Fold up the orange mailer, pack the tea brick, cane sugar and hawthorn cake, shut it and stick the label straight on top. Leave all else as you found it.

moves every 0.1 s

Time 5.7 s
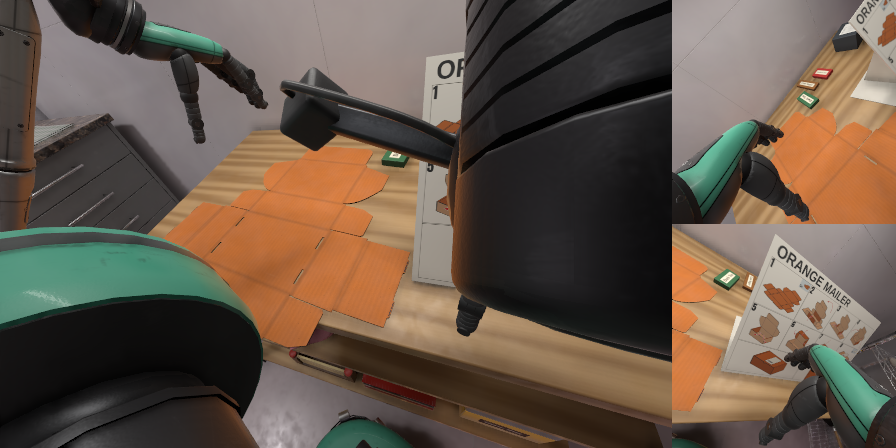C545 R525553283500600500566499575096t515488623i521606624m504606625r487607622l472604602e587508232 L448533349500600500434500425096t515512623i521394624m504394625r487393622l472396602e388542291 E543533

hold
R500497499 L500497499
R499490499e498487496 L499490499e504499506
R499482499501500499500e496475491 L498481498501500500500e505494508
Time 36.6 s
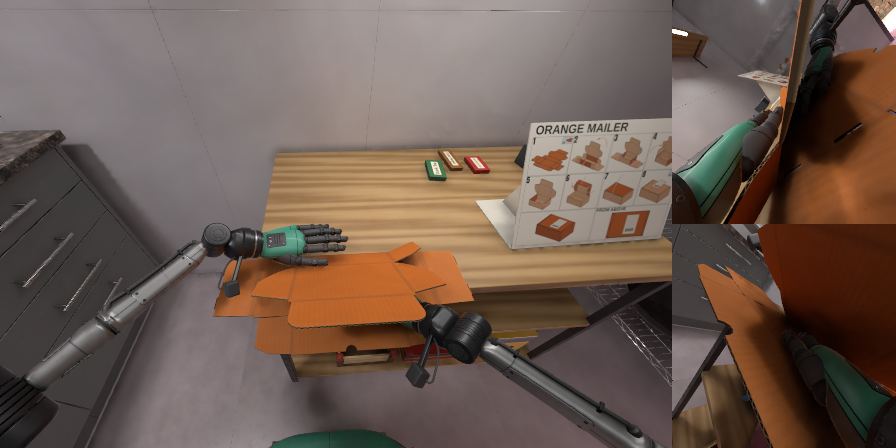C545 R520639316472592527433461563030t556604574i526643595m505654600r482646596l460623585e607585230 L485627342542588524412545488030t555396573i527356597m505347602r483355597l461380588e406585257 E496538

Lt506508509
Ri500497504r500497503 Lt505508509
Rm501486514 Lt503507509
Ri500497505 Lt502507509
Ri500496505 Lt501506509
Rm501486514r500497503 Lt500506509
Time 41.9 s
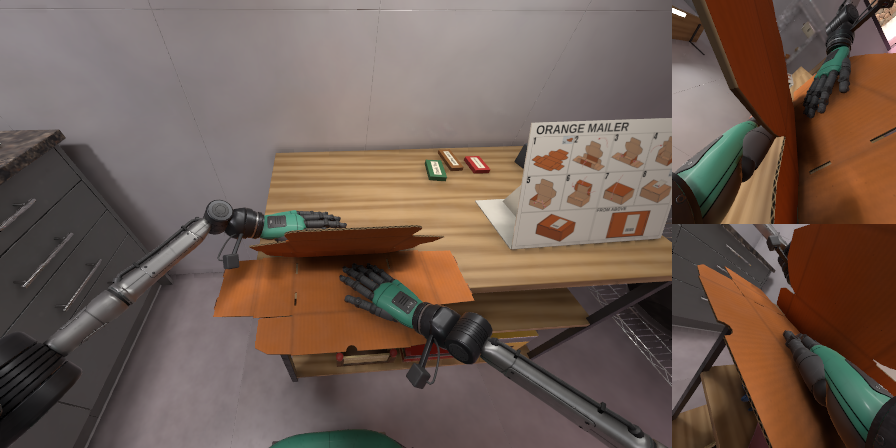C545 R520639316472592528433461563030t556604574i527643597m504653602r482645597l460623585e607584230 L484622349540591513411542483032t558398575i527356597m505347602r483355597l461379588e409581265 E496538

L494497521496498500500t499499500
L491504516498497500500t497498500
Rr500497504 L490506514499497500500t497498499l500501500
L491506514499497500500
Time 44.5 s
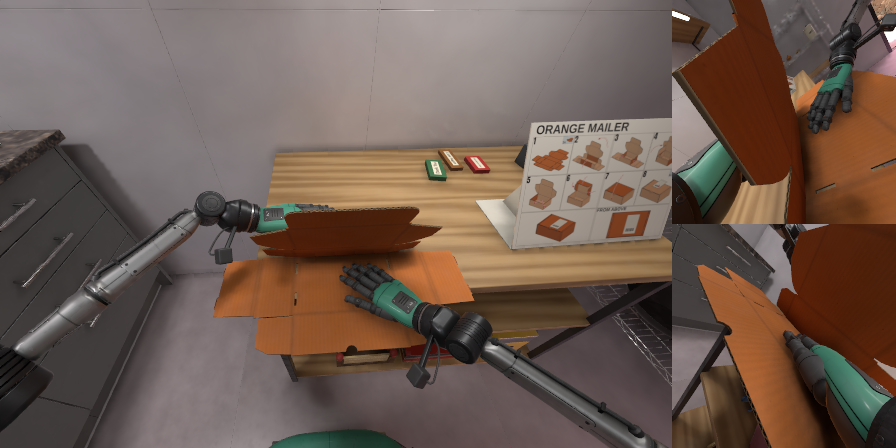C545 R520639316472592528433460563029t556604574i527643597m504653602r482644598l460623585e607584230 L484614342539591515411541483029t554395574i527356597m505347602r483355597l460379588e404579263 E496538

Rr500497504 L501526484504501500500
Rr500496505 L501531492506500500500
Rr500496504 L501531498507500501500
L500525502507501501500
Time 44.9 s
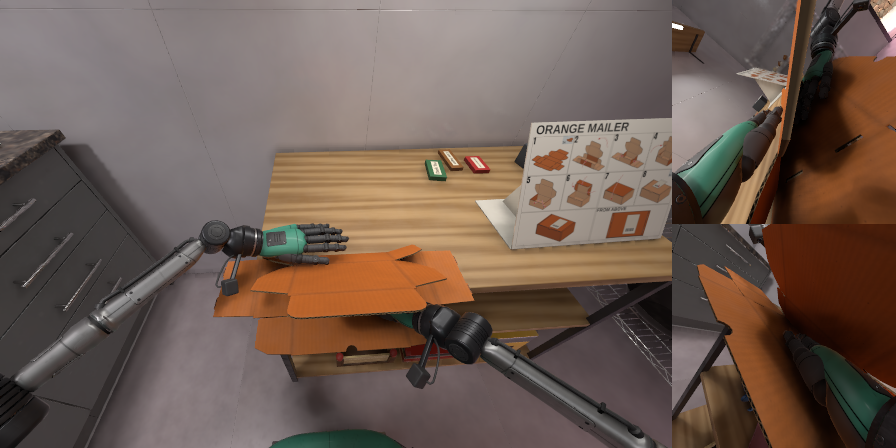C545 R520639316472592528433461563030t556604574i527643597m504653602r482645598l460623585e607585230 L485626340539589523411543486028t553394572i527356597m505347602r483355597l460379588e404584256 E496538

L499518504505501501500t502501502
Rr500497504 L499513503503500501500t503502503
Lt506504503
Lt505504504
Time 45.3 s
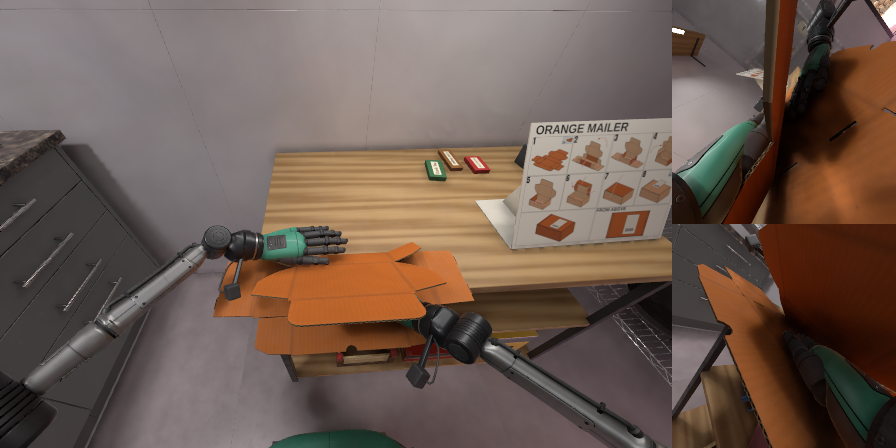C545 R520639316472592528433461563030t556604574i527644597m504654602r482645597l460623585e607585230 L484628341540588525411544487026t550392571i527356597m505347602r483355597l460379588e405585256 E496538

Rr500497503 L500507500t507505504
Rr500498503 Lt509506505l500501500e498498500
Lt510506505
Rr500497503 Lt512508506
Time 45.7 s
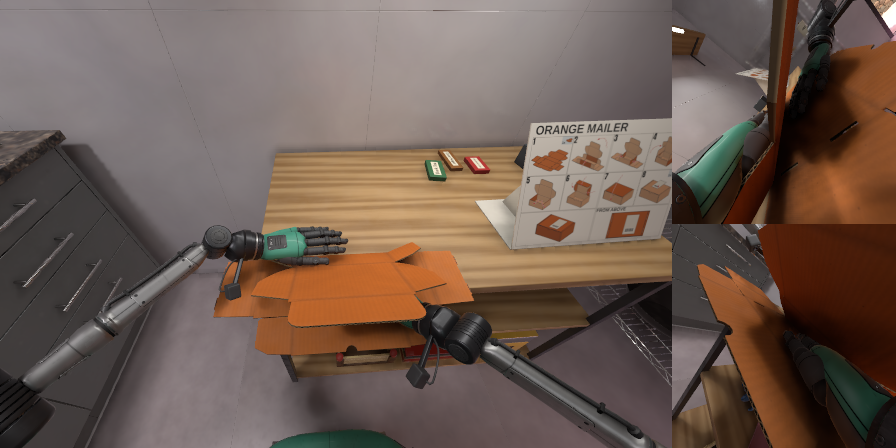C545 R520639316472592528433461563030t556604574i527644596m504654602r482645597l460623585e607585230 L485628341540588525411544487026t550393571i527356597m505347602r483355597l461382591e405585257 E496538

Rm499486513 L500507499502501502500t512508506l499496495
Lt513509506
Rr500496504 Lt512509507
Lt514510507
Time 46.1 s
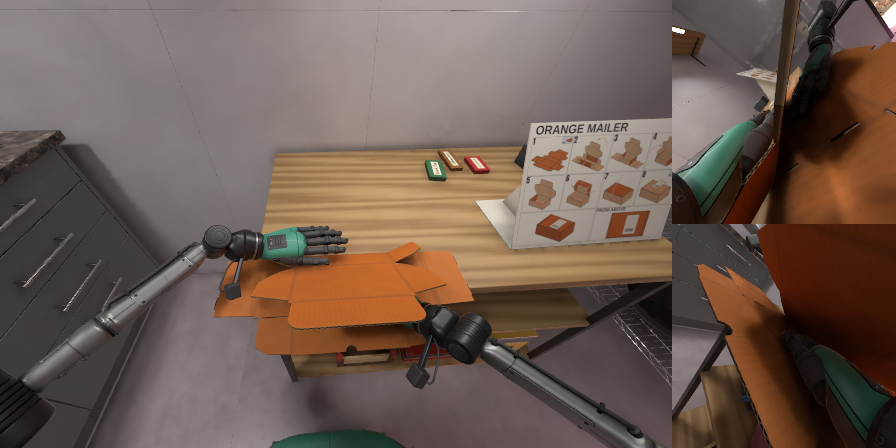C545 R520639316472592528433461563030t556604574i527644597m504653602r482645597l460623585e607585230 L485628341540588525411544487027t551394573i527356597m505347602r483355597l460380588e405585257 E496538

Lt514510507
Rm500486513 Lt514510507
Lt515511507
L499509499
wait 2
Lt515511506
Ri500496504
Rr501497504
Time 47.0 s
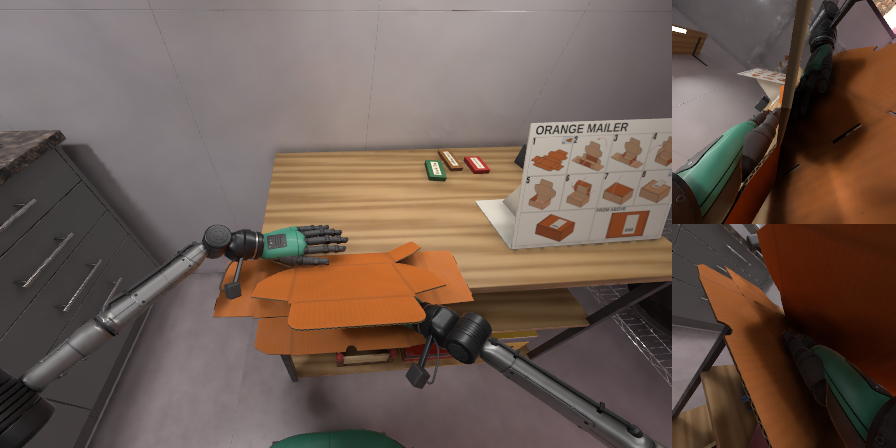C545 R520639317472592528433461563030t556604574i527643597m504653602r482645597l460623585e607585230 L485627342540588525411544486029t552395574i527356597m505347602r483355597l460379588e405585257 E496538

Lt516512506
Lt515511506
Rr500497503
Ri500496505r500498502 Lt516511505
hold
Rr500497503 Lt514510506
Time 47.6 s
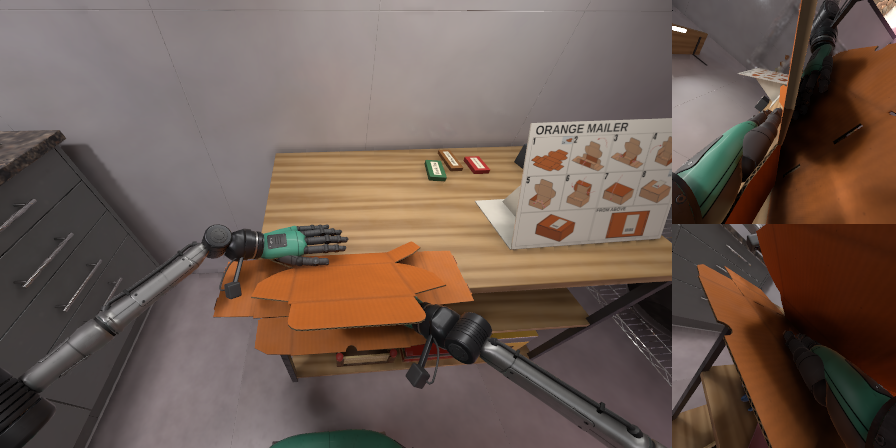C545 R520639316472592528433461563030t556604574i527643597m504653602r482645597l460623585e607585230 L485627342540588525411544486030t553396574i527356597m505347602r483355597l460379588e405584257 E496538

Ri500496504 Lt515510506
Rr500496504 Lt509507506
Lt512509506
Lt510508506
Lt510507506l500501500
Lt509507505
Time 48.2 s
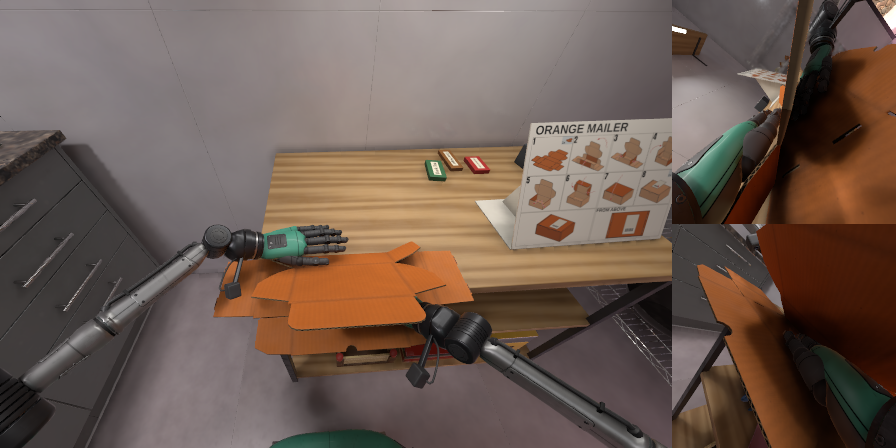C545 R520639317472592528433461563029t556604574i527643597m504653602r482645597l460623585e607585230 L485627341540588525411544487029t551395575i527356597m505347602r483355597l461380589e405585257 E496538

Lt507506505
Rr500497503 Lt505505505l499496495
Ri500497504
Lt507505505
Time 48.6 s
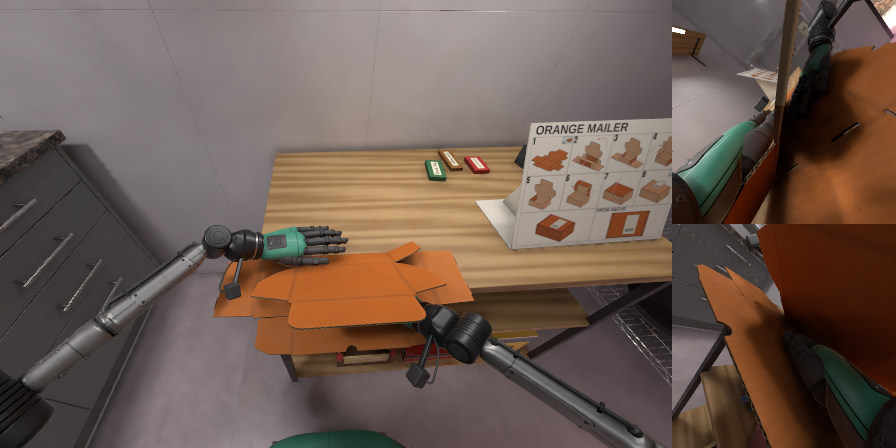C545 R520639317472592528433461563030t556604574i527644597m504653602r482645597l460623585e607585230 L485628341540588525411544487028t548395575i527356597m505347602r483355597l460380589e405585257 E496538

Rr500497504 Lt505504505
Ri500497503 Lt506504504
Ri500497504 Lt505503504
L500506501501501502500
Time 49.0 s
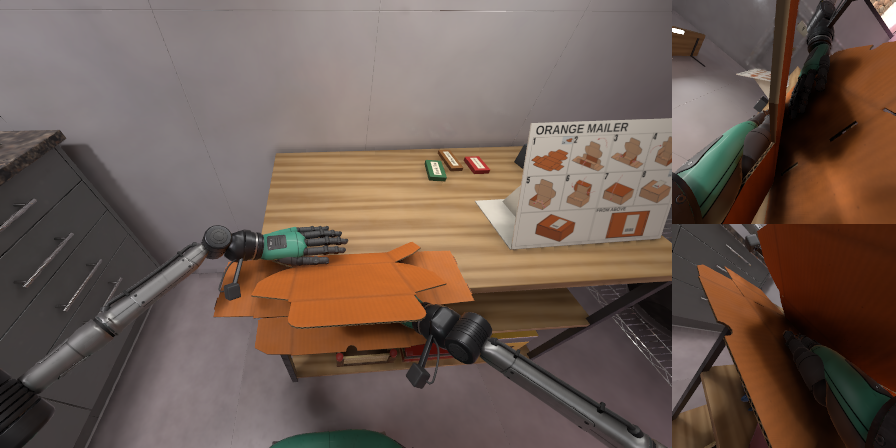C545 R520639317472592528433461563030t556604574i527644597m504653602r482645598l460623585e607585230 L485628341540588525411544488027t546394575i527356597m505347602r483355597l460379588e405585257 E496538

Ri500497503 L499497507496500502500
L499488515491500501500t508505503
Ri500497504 L498483524490500500500t507505502
Ri500498502 L497484528492500500500
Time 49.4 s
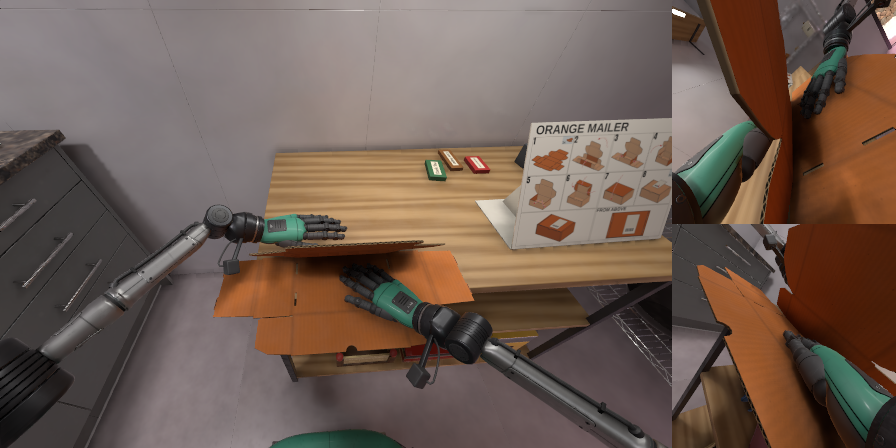C545 R520639316472592528433460563029t556604574i527643598m504653602r482645598l460623585e607584230 L484623348540591514411542483032t553398578i527356597m505347602r483355597l460379588e408582263 E496538

Rm499487512r501497503 L495493524495499500500t504500498
Ri500498501 L492502517498497500500t501497496
L490506514499497500500t502498497
Ri500497502r500497503 L490506514499497500500t500498498
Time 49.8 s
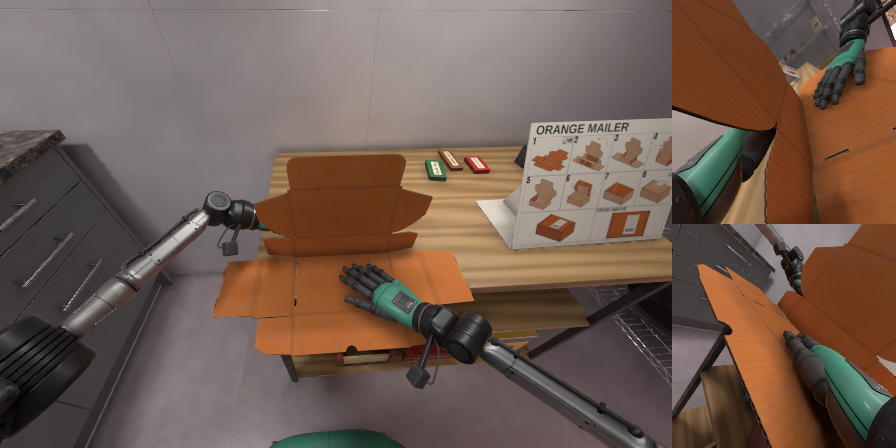C545 R520639316472592528433461563030t556604574i527644596m504653602r483645597l460623585e607585230 L480623355540591511411541478030t556397575i527356597m505347602r483355597l460379588e412579269 E496538

Ri500497503 L491506514499497500500
Rm500487513 L491507512499497500500
Ri500498502 L494505508
Ri500498503
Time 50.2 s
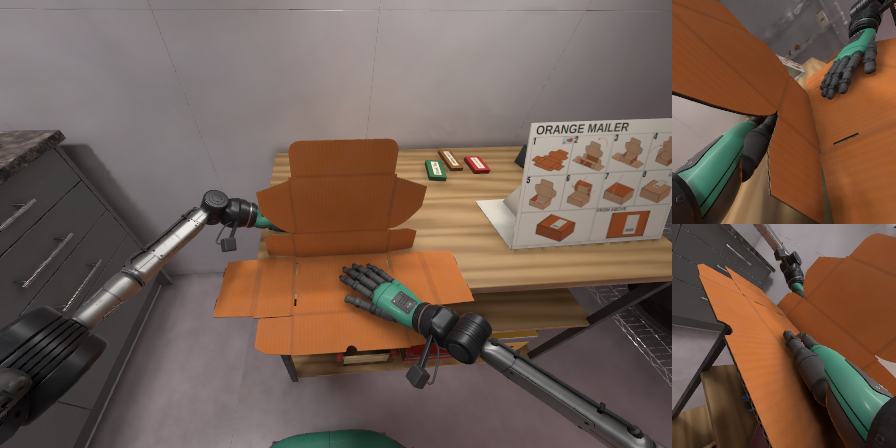C545 R520639316472592528433461563030t556604574i527644596m504654601r482645597l460623585e607585230 L478625359540591511412541475030t556396575i527356597m505347602r483355597l460379588e415579271 E496538

L500500501500499501500
hold
Ri499496504
R502508498 L497500501
